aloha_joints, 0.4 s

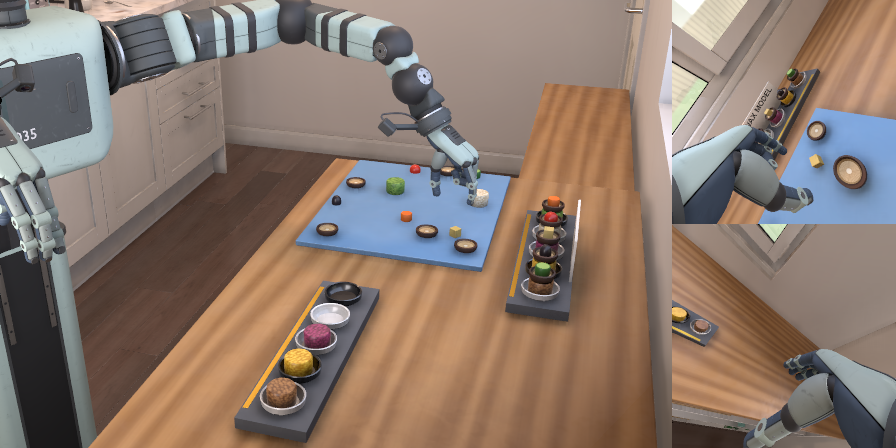R joints 151 43 51 109 64 -9 -28, 510 -234 285, 0 0 -100, 100 0 0, 81, tips 13 -10 103, 18 89 104, 3 90 105, -11 90 102. L joints 113 80 61 84 48 2 -79, 511 518 79, 0 0 -100, -99 -12 0, 34, tips 12 -8 105, 12 -72 105, 5 -37 62, -8 -34 55. Torso joints 753. Base. Camera 1221 -558 639, -61 66 -43, 74 67 0
[1.981, 1.397, 1.065, 1.470, 0.838, 0.042, -1.383, 0.42, 0.012, -0.008, 0.105, 0.012, -0.072, 0.105, 0.005, -0.037, 0.062, -0.008, -0.034, 0.055, 2.629, 0.751, 0.892, 1.905, 1.110, -0.159, -0.482, 1.00, 0.013, -0.010, 0.103, 0.018, 0.089, 0.104, 0.003, 0.090, 0.105, -0.011, 0.090, 0.102, 0.753, 0.000, 0.000, 0.000]

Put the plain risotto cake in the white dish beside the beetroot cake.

[1.965, 1.384, 1.006, 1.129, 0.779, -0.190, -1.586, 0.43, 0.012, -0.007, 0.105, 0.012, -0.072, 0.105, 0.005, -0.037, 0.062, -0.008, -0.034, 0.055, 2.629, 0.751, 0.892, 1.904, 1.110, -0.159, -0.483, 1.00, 0.013, -0.010, 0.103, 0.018, 0.089, 0.104, 0.003, 0.090, 0.105, -0.011, 0.090, 0.102, 0.753, 0.000, 0.000, 0.000]
